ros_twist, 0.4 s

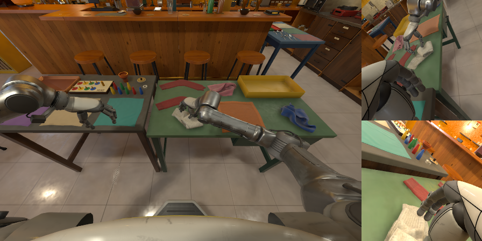R 642 -31 873, 13 11 -99, 75 64 17, 50, tips 13 18 134, 25 84 135, 6 84 135, -12 84 131. L 461 343 1000, 0 0 -100, -50 87 0, 69, tips 12 -8 134, 25 -94 135, 7 -93 135, -11 -94 131. Base. Head 0 50. Camera 132 2 1415, 64 0 -77, 0 -100 0

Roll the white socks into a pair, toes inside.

right_twist: {linear: {x: 0.001, y: -0.006, z: 0.028}, angular: {x: 0.07, y: -0.09, z: -0.21}}
right_gripper: {position: 0.059}
right_thumb: {thumb_x: -0.002, thumb_y: -0.008, thumb_z: 0.000}
right_index: {index_x: 0.000, index_y: 0.005, index_z: 0.000}
right_middle: {middle_x: 0.000, middle_y: 0.006, middle_z: 0.000}
right_ring: {ring_x: 0.000, ring_y: 0.010, ring_z: 0.000}
left_twist: {linear: {x: 0.000, y: 0.000, z: 0.000}, angular: {x: 0.00, y: 0.00, z: 0.00}}
left_gripper: {position: 0.069}
left_thumb: {thumb_x: 0.000, thumb_y: 0.000, thumb_z: 0.000}
left_index: {index_x: 0.000, index_y: 0.000, index_z: 0.000}
left_middle: {middle_x: 0.000, middle_y: 0.000, middle_z: 0.000}
left_ring: {ring_x: 0.000, ring_y: 0.000, ring_z: 0.000}
cmd_vel: {linear: {x: 0.000, y: 0.000}, angular: {z: 0.000}}
head: {pan: 0.00, tilt: 0.00}
